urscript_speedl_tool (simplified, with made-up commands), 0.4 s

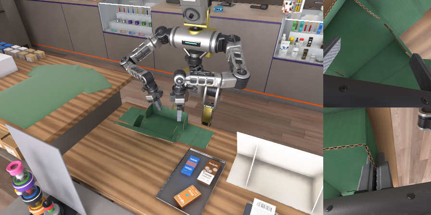R -46 836 1156, 30 94 -15, 49 -2 87, 3. L 55 747 993, -4 100 -1, 4 -1 -100, 108. Base. Camera 892, -3 58 81, 100 4 0

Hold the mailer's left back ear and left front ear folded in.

right: speedl(in_tool([0.000, 0.000, 0.000, 0.00, 0.00, 0.00]), a=5)
right: rq_move(255)
left: speedl(in_tool([0.000, 0.061, 0.046, -0.11, 0.02, 0.94]), a=5)
left: rq_move(4)
set_base([0.000, 0.000, 0.000])
